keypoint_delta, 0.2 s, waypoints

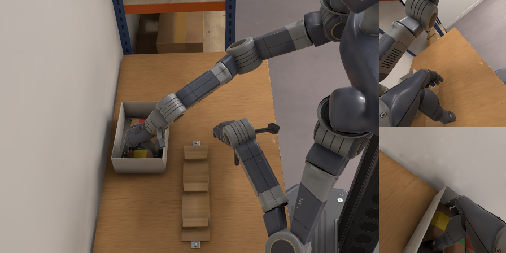R -222 1217 917, -1 100 -2, -100 -1 4, 66, tips 14 -8 124, 15 101 125, 6 46 63, -10 43 56, -22 42 51. L 69 1148 884, 0 100 0, 19 0 -98, 84, tips 15 3 124, 21 -96 125, 4 -96 125, -13 -97 121, -27 -96 106. Base. Camera 1993, -4 76 65, 100 5 0

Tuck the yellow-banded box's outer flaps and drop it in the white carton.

R500500500506500500495500500t500495499i500504499m500499501r500499501l501500501 L500500500499501506500500497t500500500i500499500m500501500r500501500l500498500 B500500500
